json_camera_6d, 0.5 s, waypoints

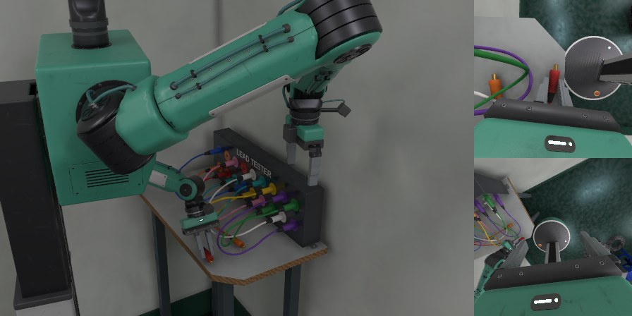R 151 26 1169, 0 91 42, 31 40 -86, 110. L -93 293 1539, 23 97 5, -92 24 -32, 18. Base. Camera 1738, 0 -91 -42
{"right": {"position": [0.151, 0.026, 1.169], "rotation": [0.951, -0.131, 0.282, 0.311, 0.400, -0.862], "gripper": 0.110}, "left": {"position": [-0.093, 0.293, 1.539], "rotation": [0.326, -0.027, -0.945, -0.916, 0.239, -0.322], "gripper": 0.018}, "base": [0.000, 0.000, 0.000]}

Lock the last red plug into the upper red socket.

{"right": {"position": [0.151, 0.026, 1.169], "rotation": [0.951, -0.131, 0.282, 0.311, 0.401, -0.862], "gripper": 0.110}, "left": {"position": [-0.118, 0.185, 1.539], "rotation": [0.637, -0.118, -0.761, -0.686, 0.362, -0.631], "gripper": 0.000}, "base": [0.000, 0.000, 0.000]}
